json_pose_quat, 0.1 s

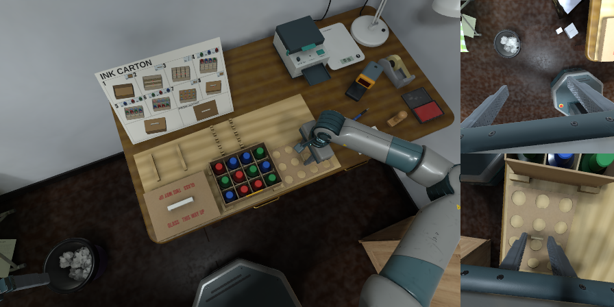R 501 -485 50, -1 1 -100, 99 -10 -1, 44. L 498 391 300, 0 0 -100, 0 -100 0, 128. Base. Camera 358 -89 993, 28 -16 -95, -48 -88 1
{"right": {"position": [0.501, -0.485, 0.050], "rotation": [0.005, -0.742, -0.670, 0.000], "gripper": 0.044}, "left": {"position": [0.498, 0.391, 0.300], "rotation": [0.001, -1.000, 0.000, 0.001], "gripper": 0.128}, "base": [0.000, 0.000, 0.000]}

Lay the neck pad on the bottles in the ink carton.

{"right": {"position": [0.501, -0.486, 0.031], "rotation": [0.002, -0.742, -0.670, -0.001]}, "left": {"position": [0.498, 0.392, 0.300]}, "base": [0.000, 0.000, -0.001]}
